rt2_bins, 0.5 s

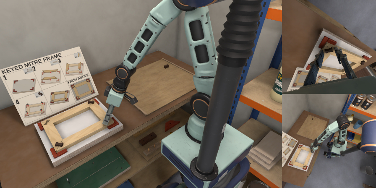R 392 239 78, 27 28 -92, -71 70 0, 45. Base. Camera -281 518 732, 65 -46 -60, -60 -80 -4

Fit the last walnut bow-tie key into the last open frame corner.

0 149 89 152 128 128 116 164 128 128 128
